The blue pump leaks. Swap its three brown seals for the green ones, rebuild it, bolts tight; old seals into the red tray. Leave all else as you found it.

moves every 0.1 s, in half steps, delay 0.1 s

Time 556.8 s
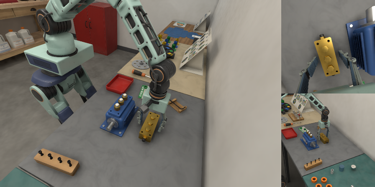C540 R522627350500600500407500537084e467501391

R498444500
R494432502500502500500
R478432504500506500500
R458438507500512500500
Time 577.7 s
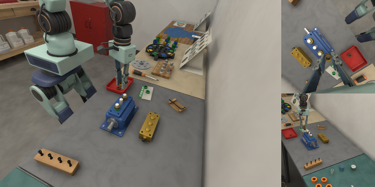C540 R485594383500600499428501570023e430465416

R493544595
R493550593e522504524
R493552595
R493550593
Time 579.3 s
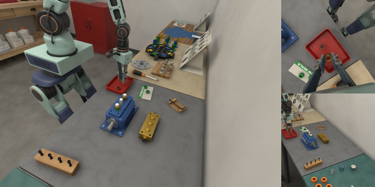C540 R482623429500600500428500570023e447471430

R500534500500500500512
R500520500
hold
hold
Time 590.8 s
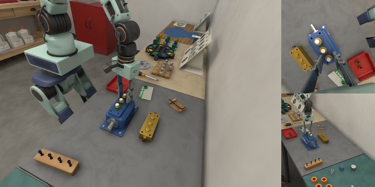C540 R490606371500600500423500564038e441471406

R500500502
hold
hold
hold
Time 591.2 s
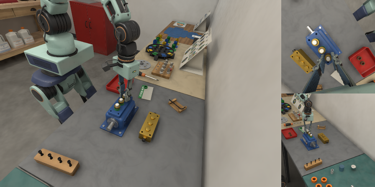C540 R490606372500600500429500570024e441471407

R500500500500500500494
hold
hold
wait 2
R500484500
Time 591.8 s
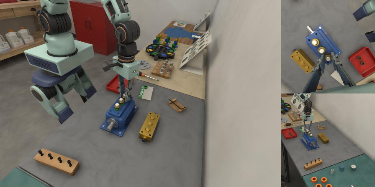C540 R490606372500600500429500570023e441471407

R500466500
R500454500
R500454502
R499460512500498500500
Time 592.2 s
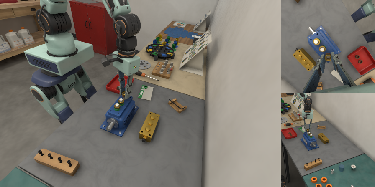C540 R490600372500600499429501570023e437469409

R498470528
R496488552500496500500
R493504575500492502500
R492522587500492502500
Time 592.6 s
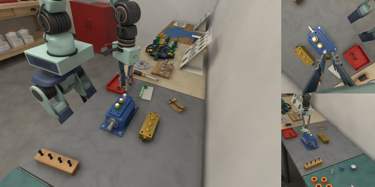C540 R490593378501600499427501569023e432466413

R493534595502492500500
R493540597502492500500
R491544599502492500500
R491546597502490500500
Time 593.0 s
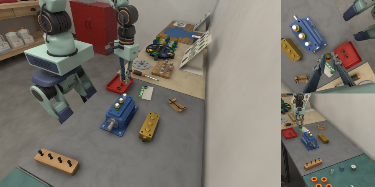C540 R488600398500600499423500564023e432465419

R493544595500490500500
R493544597500492500500
R491544595502492500500
R492542585502492500500
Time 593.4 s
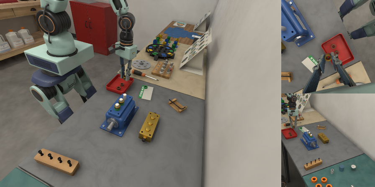C540 R487610420500600499419500558023e438467424

R493538573502494500500
R497532548502496500500
R498526528
R501514512
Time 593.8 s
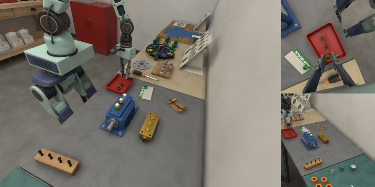C540 R486618435500600500416500555023e445470431

R500506504500500500500
R500500498
hold
hold
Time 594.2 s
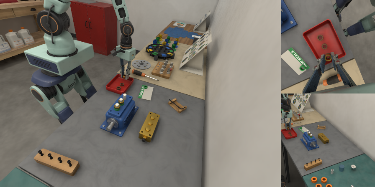C540 R486620437500600500416500554023e447471431

hold
R500516500
R500532502
R500540502
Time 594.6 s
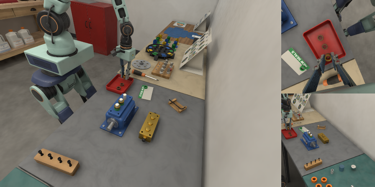C540 R485621437500600500416500554023e448472431

R500534500500500500512
R498520500
R500506500
hold
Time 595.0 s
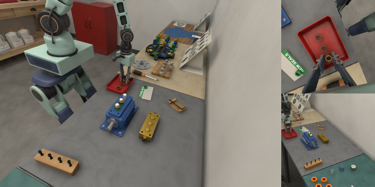C540 R486629437500600500416500554034e455476432

hold
hold
R500490500
R500482500500500500483
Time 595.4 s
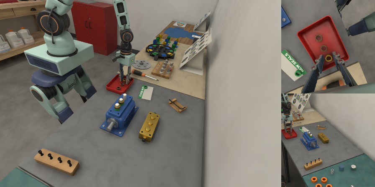C540 R485628437500600500416500554036e455476432

R498488500
hold
R500500500
hold
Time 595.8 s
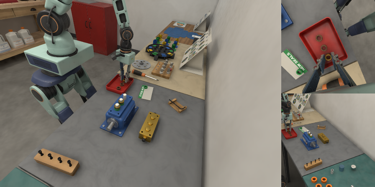C540 R485626437500600500416500554025e453475432

hold
R500500500500500500493
R500500500500500500504
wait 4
R500478500
R504458500
R514458499500498500500e468480502
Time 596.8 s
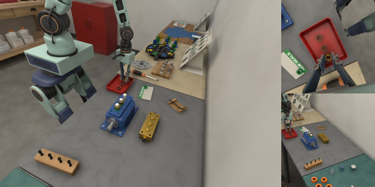C540 R485626437500600500416500554024e451473432

R530472496500494500500
R554484492500490500500
R575494487500488500500
R593502483500486500500
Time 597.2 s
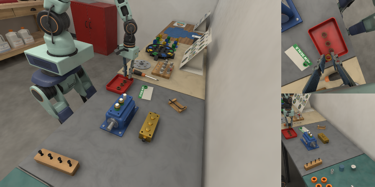C540 R492617436500600500414500551024e448471431

R601506483500486500500
R595508483500486498500
R581508486500488496500
R557510490500492498500
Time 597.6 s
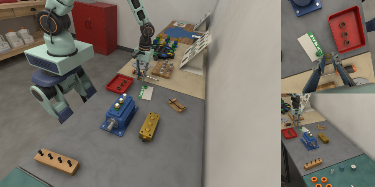C540 R513618432499600500409499541024e459479427

R536512495500494498500
R518510497
R506502500
hold
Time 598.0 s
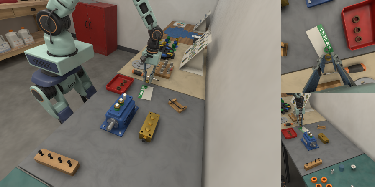C540 R522621431500600500407500537024e464484426

hold
R495508488
R490516477
R490518475
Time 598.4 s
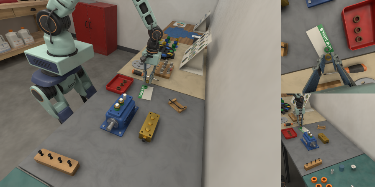C540 R522621431501600500407501537024e464484426

R493516480
R495514488
R498512494500500500511
hold
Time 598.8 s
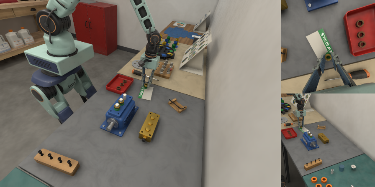C540 R520625426500600500407500537024e465485423

hold
hold
hold
hold
R500506502
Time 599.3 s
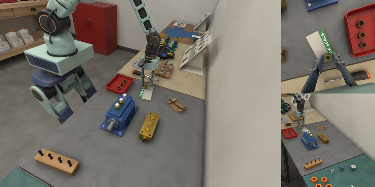C540 R520626425500600500407500537036e466486423

R500510504
R502514504
R502512502
hold
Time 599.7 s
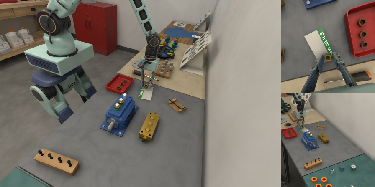C540 R520628426500600500407500537036e467487423

hold
R500500500500500500483
hold
hold
hold
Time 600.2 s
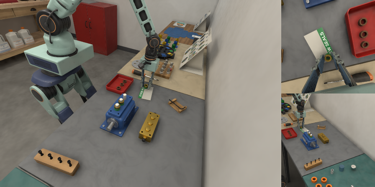C540 R520628426500600500407500537028e467488423

hold
hold
R500500500500500500494
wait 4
R500484500
R500468500
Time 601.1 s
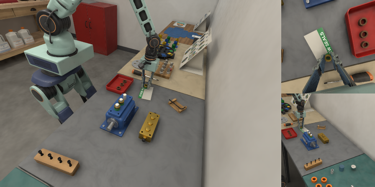C540 R520628426500600500407500537024e467488423

R495460490
R486458479
R479458461
R472456444
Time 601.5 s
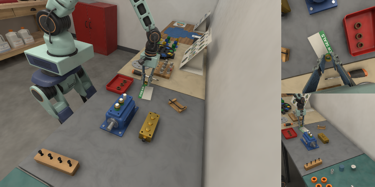C540 R519620424500600500407500537024e462483422

R463454432
R458452425
R456452421
R458450419
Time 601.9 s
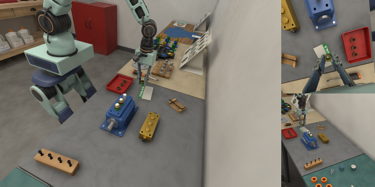C540 R511610410501600500407501537024e451475416

R456448417
R456450419
R456456419
R458462419
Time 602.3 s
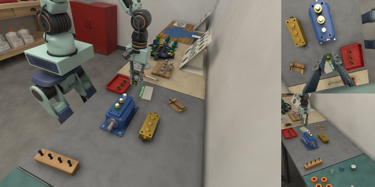C540 R501599392501600500407501537024e439469411

R460476423
R465492434
R477508456
R486516475
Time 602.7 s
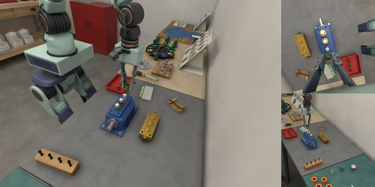C540 R492594375500600500407500537024e432467408

R495512488
hold
R500500500
hold
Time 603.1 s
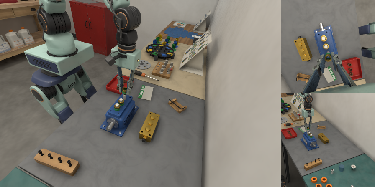C540 R490596372500600500407500537024e433468406

R500502500
R500510500
R500520500e516506499
R500526500
R502528500
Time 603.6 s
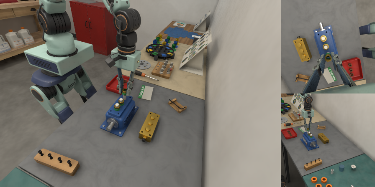C540 R490598372500600500407500537024e435469405

R500532500
R500534500
R500524500
R500508500
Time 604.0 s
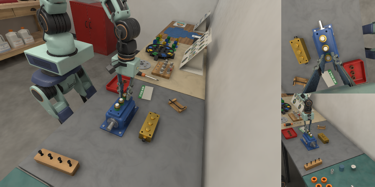C540 R490604372500600500407500537024e439471403

hold
hold
R500500500500500500514
hold
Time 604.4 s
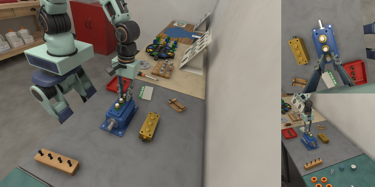C540 R490606372500600500407500537023e439471403

hold
hold
R500492500
R500480500
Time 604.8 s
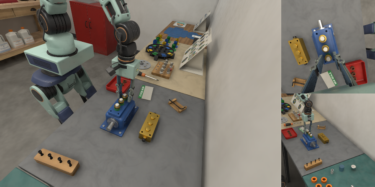C540 R490606372500600500407500537038e439471403

R500464500
R500454500
R510454493500500500540
R525462482500500502540
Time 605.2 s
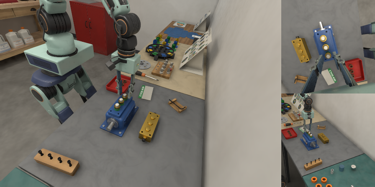C540 R490599372500600500407500537038e435469405

R550478464500500502540
R574498448500500500534
R586524440
R582548442
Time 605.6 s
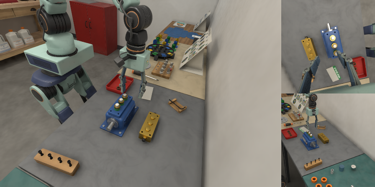C540 R501594364500600500407500537077e440472402

R576566446
R569576451500500498500
R550570464
R530558478
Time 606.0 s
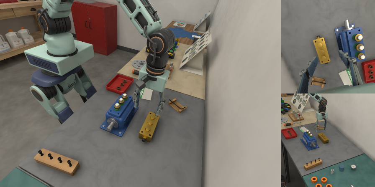C540 R517607353499600500407499537084e455488391

R515538489
R506516496
hold
hold
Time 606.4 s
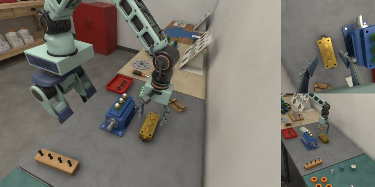C540 R522615349499600500407499537084e460495387

hold
R500514500
R500530500
R502540500
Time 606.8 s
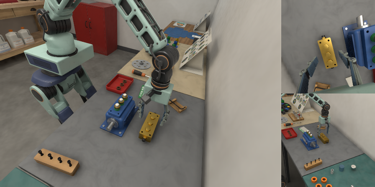C540 R522616349500600500407500537084e460495387

R502540500
R500538500
R500532500
R500518500
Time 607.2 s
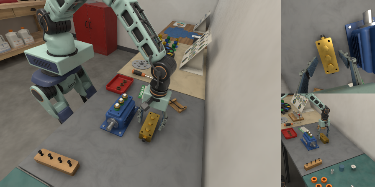C540 R522625349500600500407500537084e463500385

hold
hold
R500500500500500500460
hold
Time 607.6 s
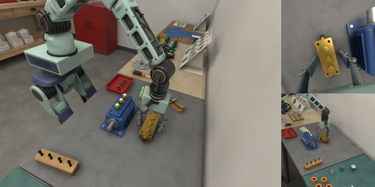C540 R522627349500600500407500537084e464501385

hold
hold
hold
hold
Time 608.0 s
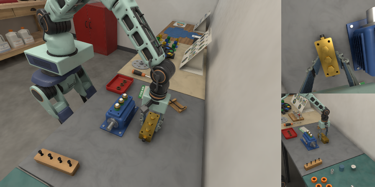C540 R522627349500600500407500537055e464501385

hold
hold
R500488500
R500474500
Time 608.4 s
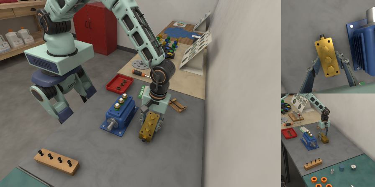C540 R522627349500600500407500537055e464501385

R502460500
R502448500
R500438500
R498442500
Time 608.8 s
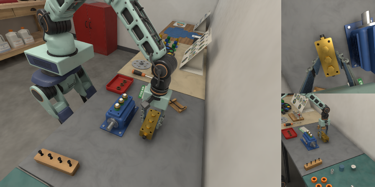C540 R522621349499600500407499537055e462499386

R494448500
R488454505
R480452507
R471448512
